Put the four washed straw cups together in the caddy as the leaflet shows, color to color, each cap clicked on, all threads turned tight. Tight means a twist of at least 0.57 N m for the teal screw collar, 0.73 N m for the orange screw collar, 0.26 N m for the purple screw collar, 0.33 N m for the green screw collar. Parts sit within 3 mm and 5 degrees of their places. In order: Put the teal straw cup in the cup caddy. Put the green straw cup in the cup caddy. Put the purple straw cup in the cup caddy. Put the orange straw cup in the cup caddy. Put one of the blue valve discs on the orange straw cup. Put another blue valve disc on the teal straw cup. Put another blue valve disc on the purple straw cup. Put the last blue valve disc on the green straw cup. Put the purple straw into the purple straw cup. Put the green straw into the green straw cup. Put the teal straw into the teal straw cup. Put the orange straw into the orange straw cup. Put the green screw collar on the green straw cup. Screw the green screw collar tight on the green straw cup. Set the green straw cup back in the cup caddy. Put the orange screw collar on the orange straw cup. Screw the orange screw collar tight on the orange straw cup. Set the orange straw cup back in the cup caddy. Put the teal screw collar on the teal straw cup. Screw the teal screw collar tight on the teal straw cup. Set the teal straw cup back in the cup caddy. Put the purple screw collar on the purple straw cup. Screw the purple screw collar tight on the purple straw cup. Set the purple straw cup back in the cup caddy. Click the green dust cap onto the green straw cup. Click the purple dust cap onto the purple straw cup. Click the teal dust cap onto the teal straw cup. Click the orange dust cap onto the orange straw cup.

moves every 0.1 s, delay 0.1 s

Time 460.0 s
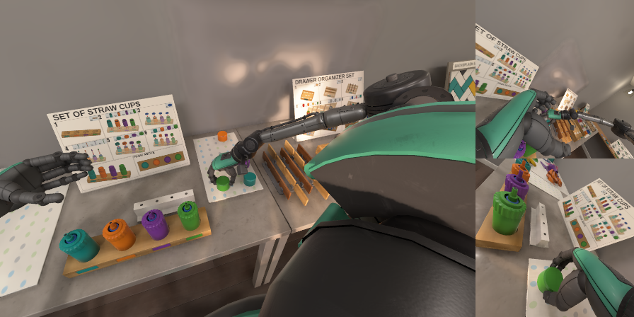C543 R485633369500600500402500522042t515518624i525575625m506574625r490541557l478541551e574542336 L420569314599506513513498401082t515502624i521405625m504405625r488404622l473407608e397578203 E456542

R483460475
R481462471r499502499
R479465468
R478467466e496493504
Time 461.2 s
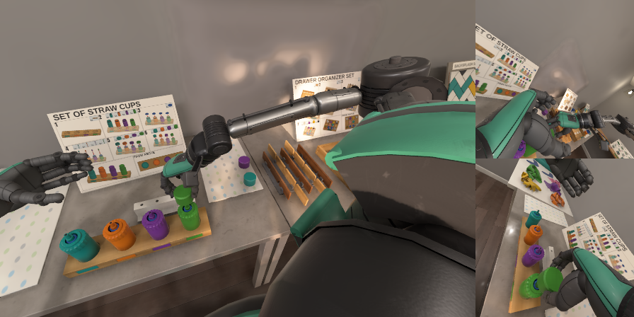C543 R462607334501600500402501522042t515518624i525575625m506574625r490543556l478542551e568538340 L420569314599506513513498401082t515502624i521404625m504405625r488404622l473407608e398578203 E456542

hold
hold
hold
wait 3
R500503500498500498500
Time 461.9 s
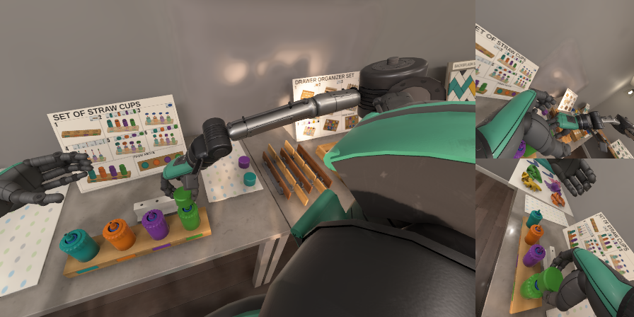C543 R462608334500600500402500522042t515518624i525575625m506574625r490543556l478542551e567538340 L420569314599506513513498401082t515502624i521405625m504405625r488404622l473407608e398578203 E456542

R499506500496500497500
R498510501494500496500
R497513503492500495500
R498513504492500494500
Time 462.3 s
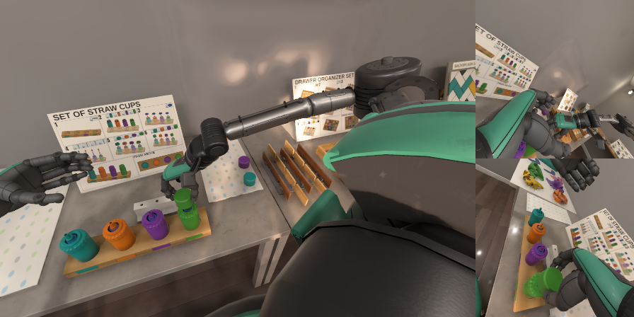C543 R462610334504600494402505521042t515518624i525575625m506574625r490543556l478542551e565538341 L420569314599506513513498401082t515502624i521405625m504405625r488404622l473407608e397578203 E456542

R498511504493500495500
R499509502495500497500
R500507500
R501504498
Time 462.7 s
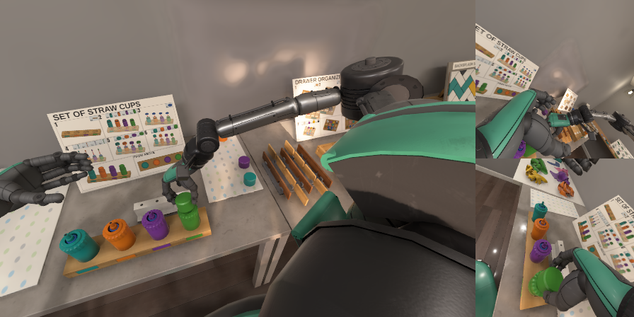C543 R461616335511598484403515520042t515518624i525575625m506574625r490543556l478542551e560539343 L420569314599506513513498401082t515502624i521405625m504405625r488404622l473407608e398578203 E456542

R502501497
R502500497501500500500
R502500497502500501500
R502501498504500503500
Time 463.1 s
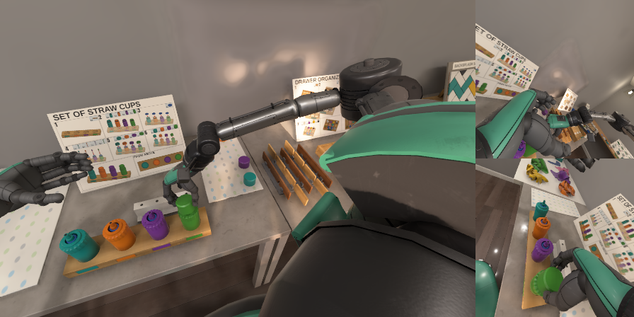C543 R462617334511598484403514520042t515518624i525575625m506574625r490543556l478542551e561539343 L420569314599506513513498401082t515502624i521405625m504405625r488404622l473407608e397578203 E456542

R502501498506500504500e506498498
R502501497508500505500
R501501497509500506500
R501503498507500505500
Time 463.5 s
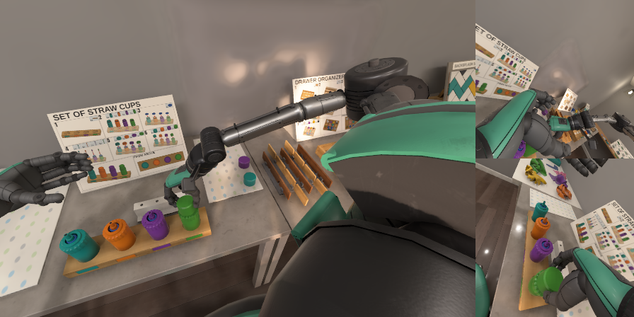C543 R462617333506600493403507521042t515518624i525575625m506574625r490543556l478542551e563539342 L420569314599506513513498401082t515502624i521405625m504405625r488404622l473407608e397578203 E456542

R500502500505500503500
R500501500t504536488
hold
hold
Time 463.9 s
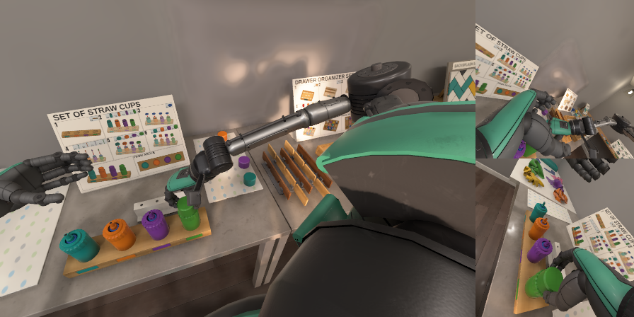C543 R462618333501600500402501522042t515518624i525575625m506574625r490543556l478542551e564540341 L420569314599506513513498401082t515502624i521405625m504405625r488404622l473407608e397578203 E456542

hold
hold
R500502500
R500505500
R501507499
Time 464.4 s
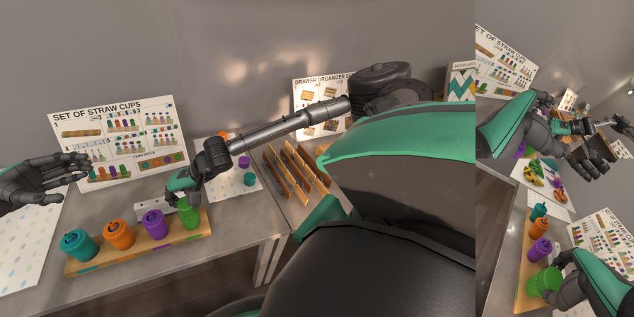C543 R462619333501600501402501522042t516518624i525575625m506574625r490543556l478542551e564540341 L420569314599506513513498401082t515502624i521405625m504405625r488404622l473407608e397578203 E456542

R501509499
R501511499
R501512499
R502514499
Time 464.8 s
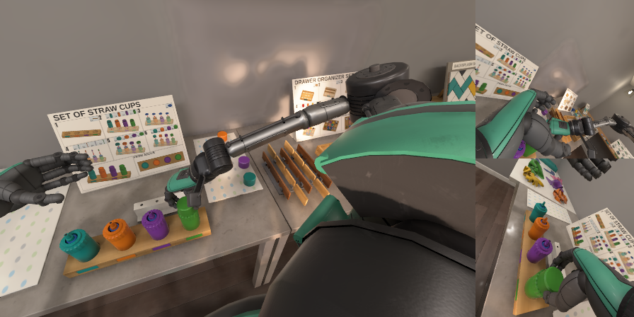C543 R462619334500600501402500522041t515517624i524574625m506573625r490543556l478542551e564541342 L420569314599506513513498401082t515502624i521404625m504405625r488404622l473407608e397578203 E456542

R502516499
R502515499499500499500
hold
hold
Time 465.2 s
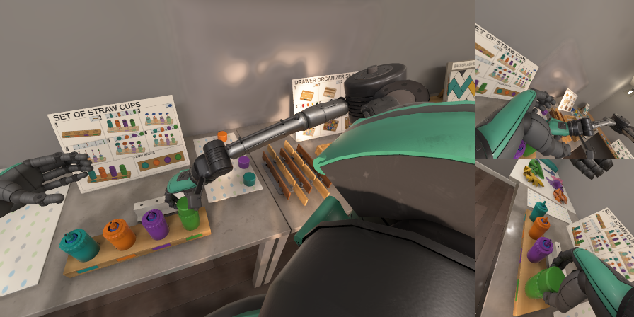C543 R461621334499600501402499521041t515517624i524573625m506573624r490543556l478542551e563541342 L420569314599506513513498401082t515502624i521405625m504405625r488404622l473407608e397578204 E456542

R502506499
R502501499t502529493i498487498m500488497
R502500499t501510499i499496499m500496499
R501499499t500499500i500500499m500500499
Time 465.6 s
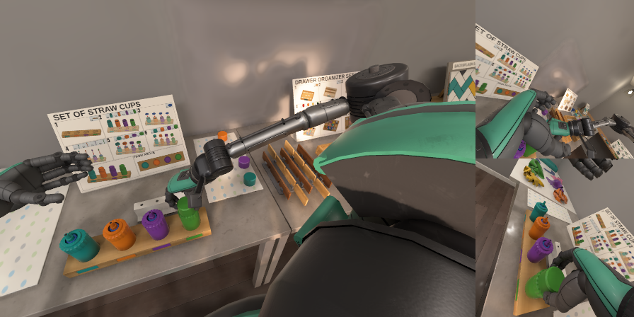C543 R462620333500600501402500522042t515516624i525574625m506573624r490543556l478542551e565541341 L420569314599506513513498401082t515502624i521405625m504405625r488404622l473407608e398578203 E456542

R501497499t500499500i500501500m500501500
R501495499t500499500i500501500m500501500
R500495500t500499499i500502500m500502500
Rt500496499i500504500m500505500r500499501l500499501
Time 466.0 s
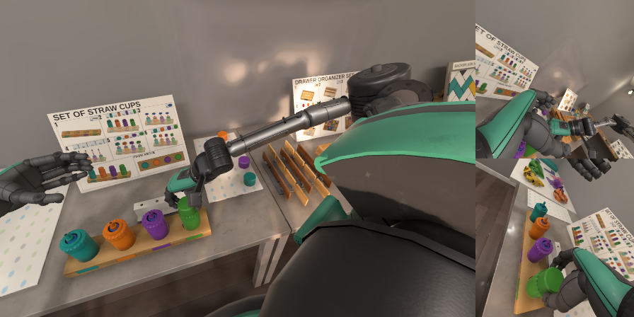C543 R462619333500600500402500522047t515514624i525575625m506575624r490543556l478542551e565541341 L420569314599506513513498401082t515502624i521405625m504405625r488404622l473407608e397578203 E456542

Rt500497500i499505501r500499502l500499504
Rt500500501i499503501m500504501r500498506l500499503
Rm500501501r500499504l501499505
Rr500497504l501499504
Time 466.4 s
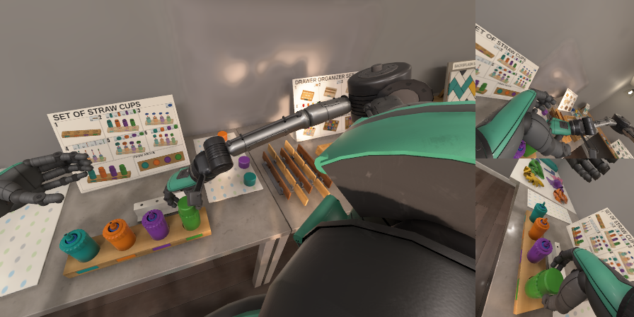C543 R462619333501600500402501521053t515512624i524580625m506580625r490541561l478540555e565541341 L420569314599506513513498401082t515502624i521405625m504405625r488404622l473407608e398578203 E456542

Rt500502500r500498503l500500503
Rr500499503l500500502
Rt500503500i500497500m500497500r500501504l501499502
Rt500503500i500498500m500498500
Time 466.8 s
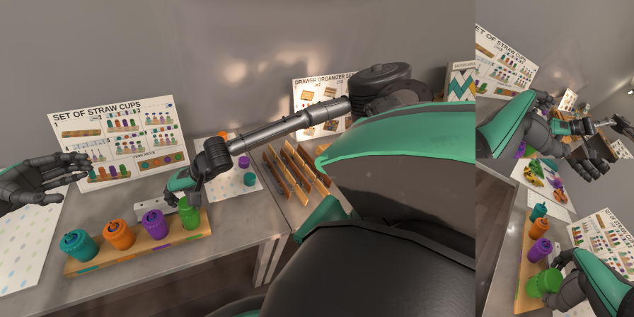C543 R462619333501600500402501521051t515514624i524579626m506579625r490539564l478539559e565541341 L420569314599506513513498401082t515502624i521404625m504405625r488404622l473407608e397578203 E456542

Rt501514498i499493499m500493499r500501500l501500499
Rt502527494i499487498m500488497r500500497l501500497
Rt502526494i499487498m500487497
Rt501522495r500500497l501500497
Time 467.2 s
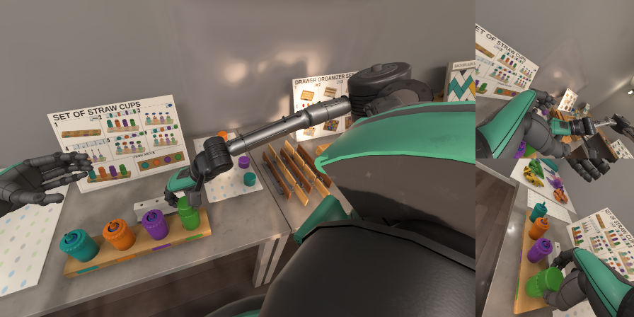C543 R462619333501600500402501521043t515519624i524576625m506577625r490540564l479539557e565541341 L420569314599506513513498401082t515502624i521405625m504405625r488404622l473407608e397578203 E456542

Rt501518497i499490499m500490498r500500497
R500497500t500514498i499493499m500492498l500500498
R500495500t500510498i499495499m500494498r500500497l500500498
R500493500t500508499i499496499m500496499l500500498
R499492500t500506499i499497499m500497499r500501498l500501498
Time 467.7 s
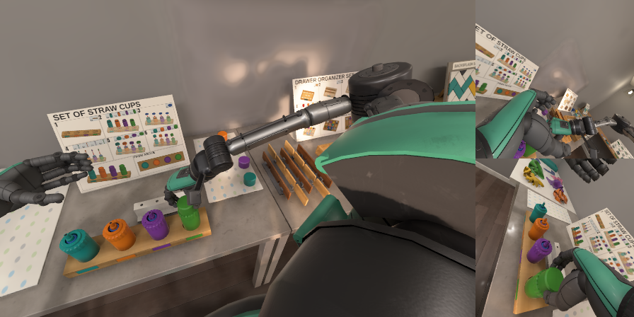C543 R462617333501600500402501522044t515517624i524575625m506576625r490539560l479539554e565540341 L420569314599506513513498401082t515502624i521405625m504405625r488404622l473407608e398578203 E456542

R499494500t500505500i500498500
R500497500t500506499r500502500l500501500
Rt501508499i500497500m500496499r500502500l500501500
R500499500t501509499i499496500r500501499
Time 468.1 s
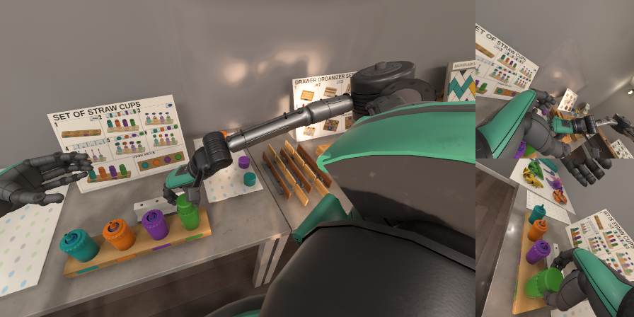C543 R462616333501600500402501522045t515517624i524576625m506576625r490541558l479540553e565540341 L420569314599506513513498401082t515502624i521405625m504405625r488404622l473407608e398578203 E456542

Rr499501498l500501499
hold
Rt500508499
Rt500507499
R500500500i500497499
R500503500t500506499r500500501
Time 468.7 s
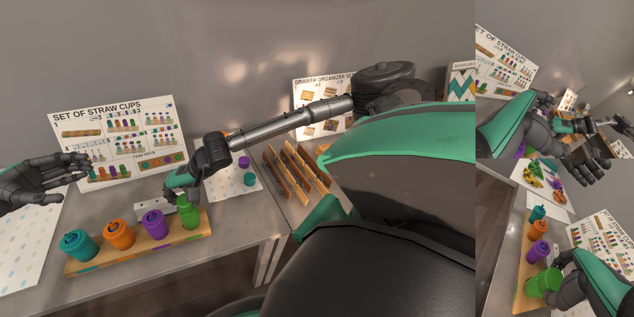C543 R462615333501600500402501521044t515517624i524576626m506577625r490542557l478542552e565540341 L420569314599506513513498401082t515502624i521404625m504405625r488404622l473407608e398578203 E456542

R500507500l501500501
R500508500t500508499
R500506500t500510499i499496500m500495499r500501499
Rt500511499l500500499
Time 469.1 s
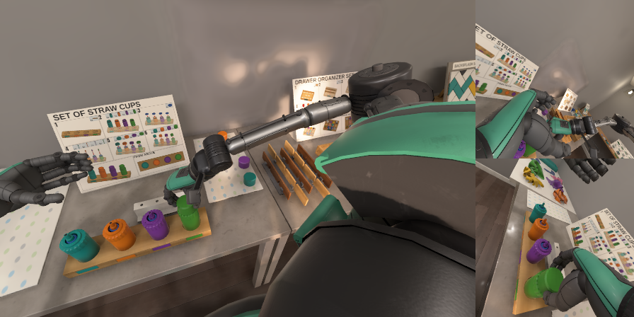C543 R462618333501600500402501521044t515517624i524576625m506576625r490542558l479542553e564541341 L420569314599506513513498401082t515502624i521405625m504405625r488404622l473407608e398578203 E456542

Rr500501498
Rt500509499
hold
Rt500506499i500497499m500497499
Rt500502500i500499500m500499500
Rt500499500i500501500m500501500
Rt500499500i500502500
Rt500499500i500502500m500502500
Rt500498500i500503500m500503500
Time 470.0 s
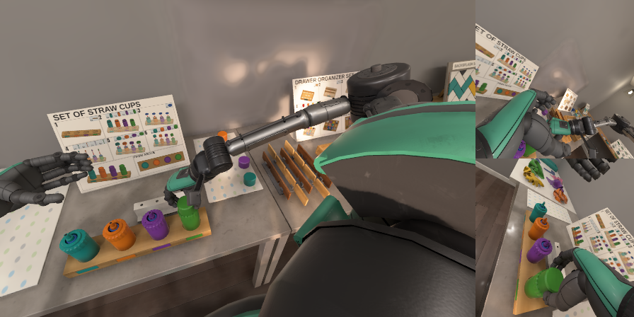C543 R462619334501600500402501522047t515516624i524577625m506578625r490543556l478542551e564541341 L420569314599506513513498401082t515502624i521405625m504405625r488404622l473407608e397578203 E456542

Rt500494500i500506500m500506500r500499502l500499501
Rt500494500i500506500l500499504
Rr500498506l500499503
Rr500499504l501498503
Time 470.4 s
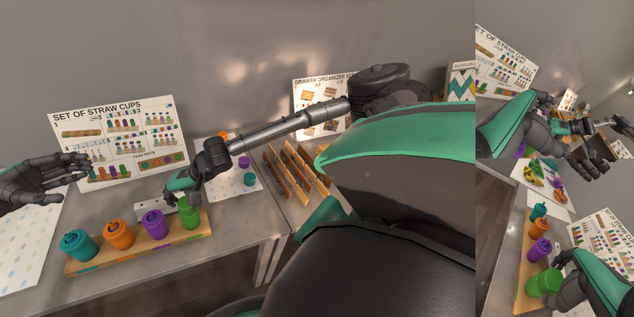C543 R462619334501600500402501522058t515510625i524583625m506583625r490542558l478540554e564541341 L420569314599506513513498401082t515502624i521404625m504405625r488404622l473407608e398578203 E456542

Rl501498503
Rr500500502l501499503
Rr500500502
Rr500500502l501500502
Rr500500502l500500502
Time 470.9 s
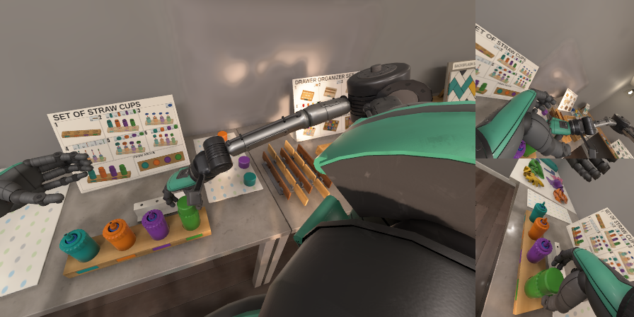C543 R462619334501600500402501521060t515509625i524584625m506584625r490541564l479539558e564541341 L420569314599506513513498401082t515502624i521404625m504405625r488404622l473407608e397578203 E456542

R500499500r500500502
R500493500
R501485501t500497500i500503500m501504500r500499501
R505479508500501500500t500496500i500504500
R511478518500502500500m500504500
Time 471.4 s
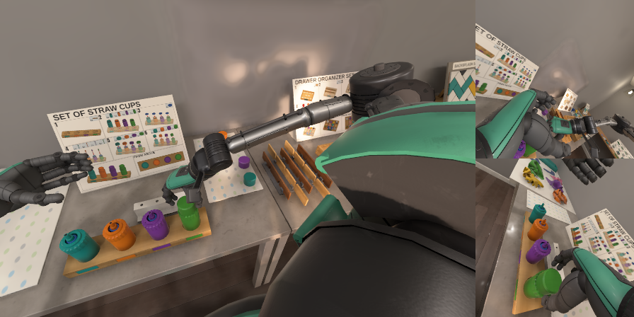C543 R462616334501600500402501522061t515509625i524585625m506585625r490541566l478539559e566540340 L420569314599506513513498401082t515502624i521404625m504405625r488404622l473407608e398578203 E456542

R519487531500503500500
R525498543500504500500m500501500
R528505548500505500500
R529508548500505500500
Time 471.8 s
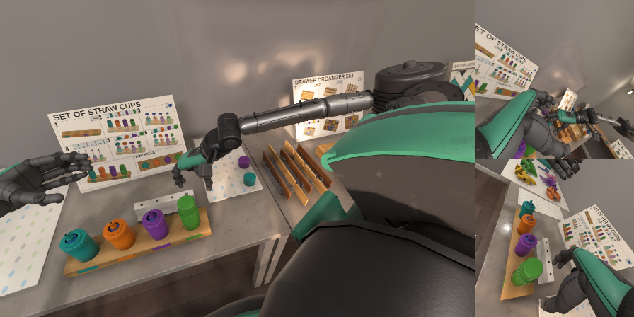C543 R471610349500600500404500527068t515505625i524588625m506588625r490540566l478539560e576538335 L420569314599506513513498401082t515502624i521405625m504405625r488404622l473407608e397578203 E456542

R528510548500505500500
R528511548500505500500
R528512547500505500500
R528513546501504500500
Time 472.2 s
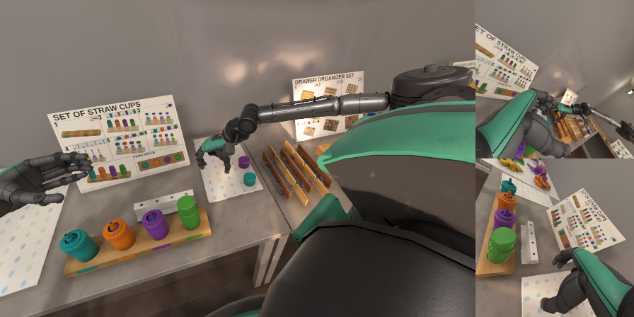C543 R484615370500600499406500534068t515505625i524588625m506588625r490540566l478539560e580539332 L420569314599506513514498401082t515502624i521405625m504405625r488404622l473407608e398578203 E456542

R527514546501504500500
R527516546500505500500
R527518545500505499500e489500509
R526520544501504499500
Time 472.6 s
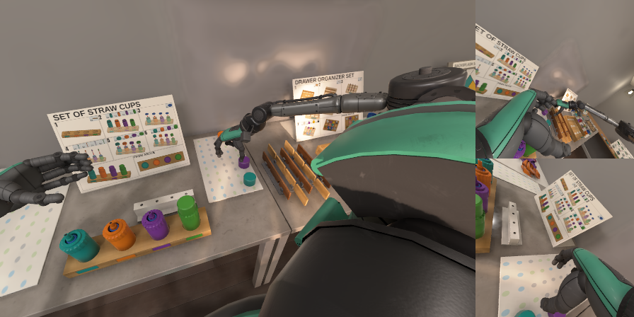C543 R494621388500600499408500540068t515505625i524588625m506588625r490540566l478539560e578540333 L420569314599506513514498401082t515502624i521405625m504405625r488404622l473407608e397578203 E456542

R523520539501504500500
R519522531501503500500
R512519520501502500500
R506516510
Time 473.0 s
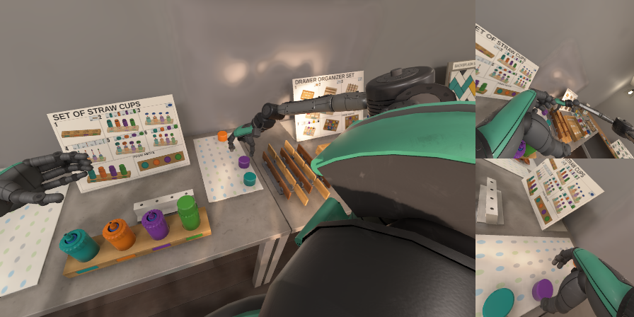C543 R505631406500600500411500545068t515505625i524588625m506588625r490540566l478539560e570543338 L420569314599506513514498401082t515502624i521405625m504405625r488404622l473407608e397578203 E456542

R503509504
hold
hold
R500500499500501500500
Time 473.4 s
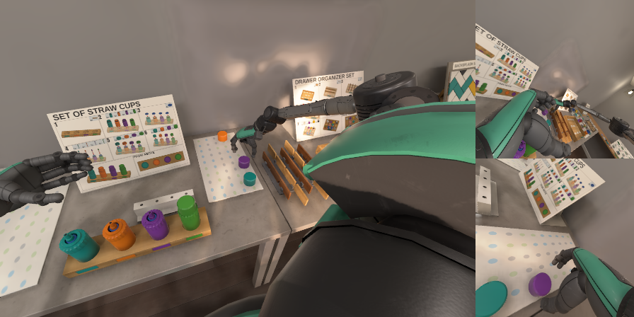C543 R506634408500600500411500545068t515505625i524588625m506588625r490540566l478539560e569544339 L420569314599506513513498401082t515502624i521405625m504405625r488404622l473407608e397578203 E456542

hold
hold
hold
R501505498
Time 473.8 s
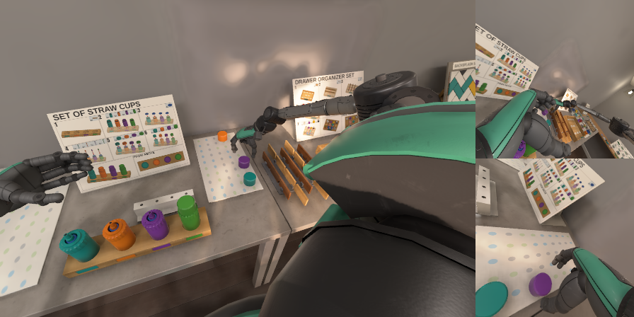C543 R506634407500600500411500546068t515505625i524588625m506588625r490540566l478539560e569544339 L420569314599506513513498401082t515502624i521404625m504405625r488404622l473407608e397578203 E456542

R501512496t501508500i500496500m500496500r500500499l501500499
R501519497t500502500i500498500m500498500r500501500l501500500
R501521499t500506500i500497500m500497500r500501500
R501518500t500499500i500499500m500499500r500500501
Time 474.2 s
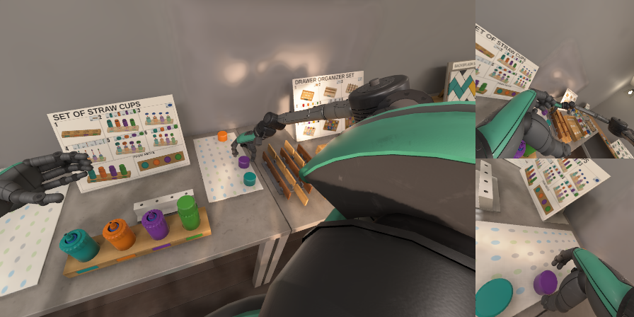C543 R506641406500600500411500546062t515509625i524586625m506586625r490541566l479539559e567547339 L420569314599506513513498401082t515502624i521404625m504405625r488404622l473407608e397578203 E456542

R500513500
R499507500
R500502499
hold
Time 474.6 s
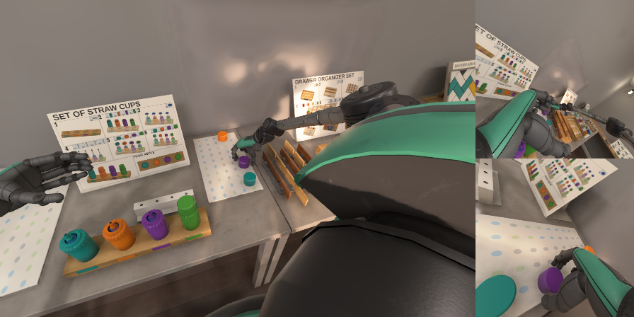C543 R506645406500600500411500546061t515509625i524585625m506585625r490540566l479539560e565549339 L420569314599506513513498401082t515502624i521405625m504405625r488404622l473407608e397578203 E456542

hold
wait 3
R500499501
R500499502t500502500i500497500m500497500
Rt500504500i500495500m500495500
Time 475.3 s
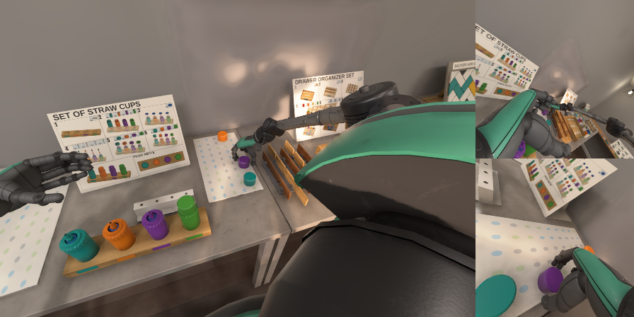C543 R506645407500600500411500546061t515509625i524584625m506585625r490540566l479539560e565549340 L420569314599506513513498401082t515502624i521405625m504405625r488404622l473407608e397578203 E456542

Rt500504500i500495500m500495500
R500500500t500504500i500495500m500495500
Rt500504500i500495500m500495500
Rt500504500i500495500m500495500
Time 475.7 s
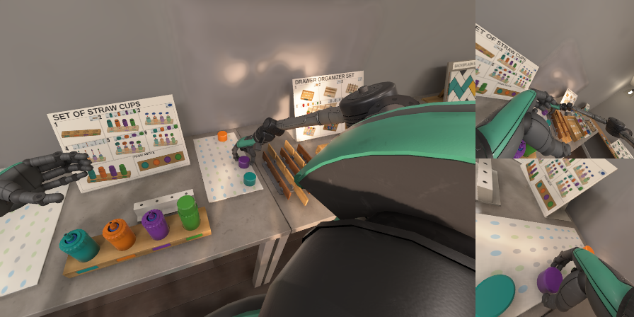C543 R506645407500600500411500546049t515514625i524578625m506578625r490540566l479539560e565549340 L420569314599506513513498401082t515502624i521405625m504405625r488404622l473407608e397578203 E456542

Rt500504500i500495500m500495500
Rt500499500i500499500m500495500
Rt500500499i500499500m500499500
Rt501514498i499494499m500495499r500500498l500501499
Rt502529494i499487497m500490496r500500497l500500498
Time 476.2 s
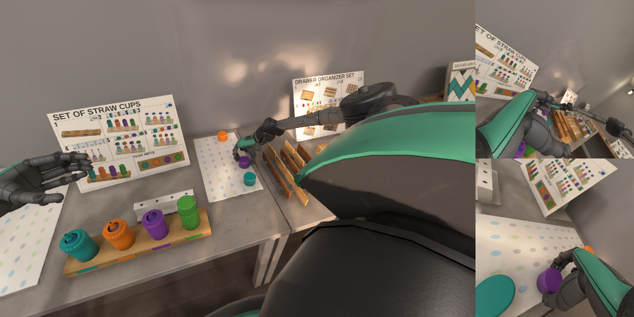C543 R506645407500600500411500546046t515513624i524575626m506574625r490540566l479539559e565549340 L420569314599506513513498401082t515502624i521404625m504405625r488404622l473407608e397578203 E456542

Rt503537489i498482495m499484494l500500497
Rt503535490r500500497l501500497
Rt503536489i498480495m499483494r500500497
Rr500500497l501501498
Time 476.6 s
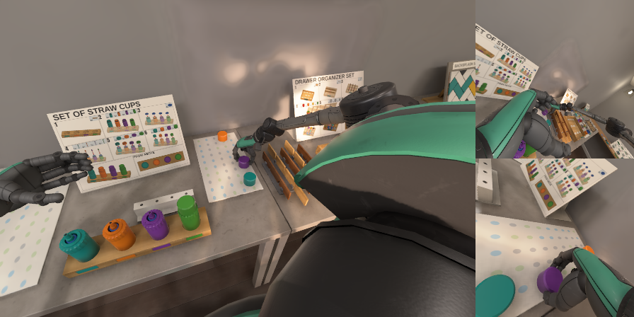C543 R506645407500600500411500546042t515517624i524575625m506573625r490540563l479539556e565549340 L420569314599506513513498401082t515502624i521404625m504405625r488404622l473407608e397578203 E456542

Rr500500497l500500498
hold
R500498500r500501497l500500498 L499499499
R500492500 L495498495
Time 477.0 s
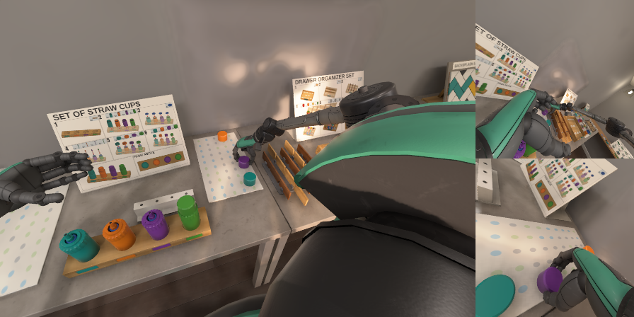C543 R506645407500600500411500546042t515517624i524574625m506573625r490540559l479539554e565549340 L420569314599506513513498401082t515502624i521405625m504405625r488404622l473407608e397578203 E456542

R500484499 L489496489
R495474494r499501498l500501499 L481494481
R489467487e514478496 L475491474
R481464477e516479494 L472490471
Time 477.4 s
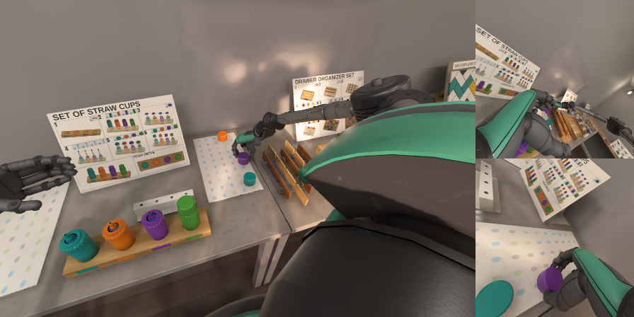C543 R505637405500600500411500546042t515517624i524574625m506573625r490541557l479540552e568546338 L414567308599506514514498401082t515502624i521405625m504405625r488404622l473407608e396577199 E456542

R474466469r500501499l500501499 L472491472
R471471465 L478493479
R469474464 L486496486
R468477462 L493497494
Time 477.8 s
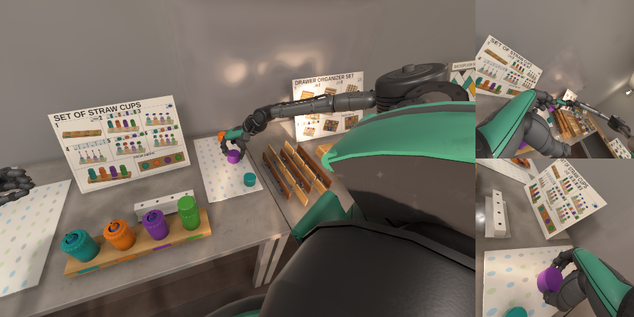C543 R494623392500600500411500546042t515517624i524574625m506573625r490542556l478541551e575539336 L404564298599506514514498401082t515502624i521405625m504405625r488404622l473407608e395574193 E456542

R467479462499500500500
R467480461 L500499500
R466482460
R466483460
